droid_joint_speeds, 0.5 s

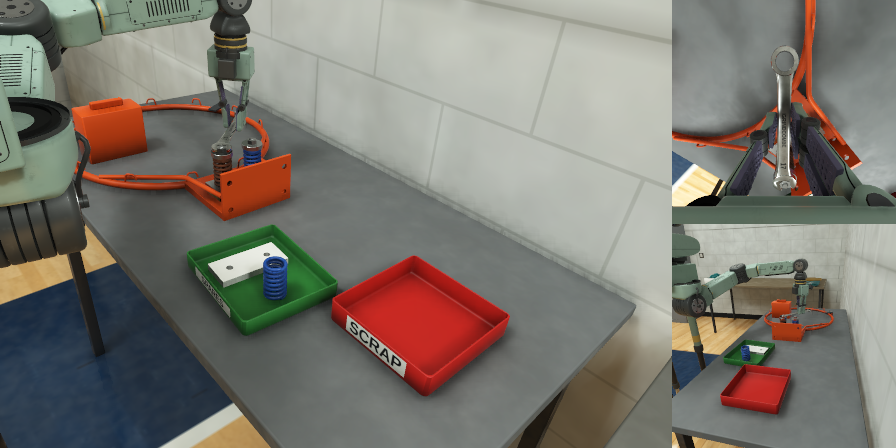R joints -78 107 87 82 74 95 -51, 694 327 129, 0 0 -100, 71 -70 0, 17. Torso joints 608. Base. Camera 150 -565 536, 59 60 -54, 74 -67 7

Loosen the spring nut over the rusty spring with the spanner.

[-0.07, 0.01, 0.00, 0.03, -0.02, -0.02, -0.17, 1.00, 0.000, 0.001, 0.000, -0.001]
